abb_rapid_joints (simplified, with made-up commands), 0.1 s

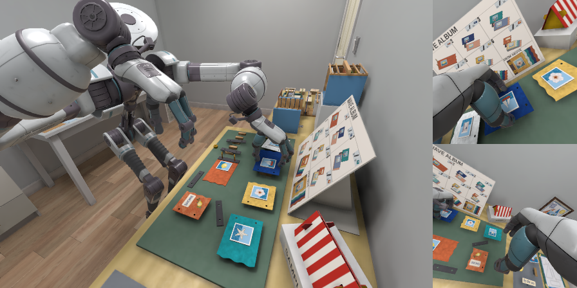R joints 130 63 -63 116 -105 93 -131, 704 -288 291, 0 0 -100, 100 1 0, 79, tips 21 8 153, 30 108 155, 6 108 155. L joints 125 31 -88 101 52 -87 85, 831 27 56, 0 -1 -100, -97 -24 0, 69, tips 21 -13 153, 30 -100 155, 6 -104 154. Torso joints 274. Camera 1048 -541 506, -54 65 -53, 80 60 -7
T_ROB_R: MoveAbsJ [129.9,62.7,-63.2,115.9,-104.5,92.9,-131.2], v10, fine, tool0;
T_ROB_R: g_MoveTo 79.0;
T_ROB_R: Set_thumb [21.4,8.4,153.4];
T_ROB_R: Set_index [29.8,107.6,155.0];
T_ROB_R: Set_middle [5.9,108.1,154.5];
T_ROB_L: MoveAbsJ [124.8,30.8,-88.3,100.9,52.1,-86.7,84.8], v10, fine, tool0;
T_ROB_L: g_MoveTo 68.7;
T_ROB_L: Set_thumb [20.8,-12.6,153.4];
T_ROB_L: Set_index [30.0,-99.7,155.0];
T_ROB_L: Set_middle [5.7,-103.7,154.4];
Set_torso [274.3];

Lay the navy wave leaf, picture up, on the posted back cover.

T_ROB_R: MoveAbsJ [129.8,62.8,-63.2,115.9,-104.6,92.8,-131.2], v10, fine, tool0;
T_ROB_R: Set_thumb [21.5,8.0,153.4];
T_ROB_R: Set_index [29.8,107.9,155.0];
T_ROB_R: Set_middle [5.8,108.0,154.5];
T_ROB_L: MoveAbsJ [126.1,30.8,-88.1,100.8,53.5,-87.2,84.3], v100, fine, tool0;
T_ROB_L: g_MoveTo 53.9;
T_ROB_L: Set_thumb [22.0,-27.7,152.5];
T_ROB_L: Set_index [30.0,-90.4,154.2];
T_ROB_L: Set_middle [5.7,-97.9,153.7];
